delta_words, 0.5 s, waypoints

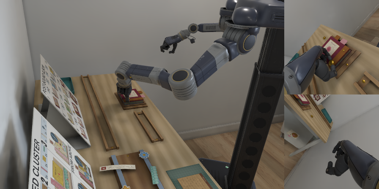R 183 497 1656, -28 93 24, -93 -20 -32, 20, tips 16 23 106, 17 72 107, 6 44 74, -10 40 66, -21 39 59. L -51 607 1156, 0 100 0, 5 0 -100, 9, tips 19 -29 107, 18 -63 108, 6 -45 63, -10 -42 56, -22 -42 51. Base. Camera 639, 2 44 90, 100 -4 0

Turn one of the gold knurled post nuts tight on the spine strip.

R left 1 down 1 away 1 close 1t500500500i500500500m500500500r500500500l500499500 L left 2 ccw 34 tipright 1 open 8t499505500i499495500m500501504r500501502l500502502 B500500500
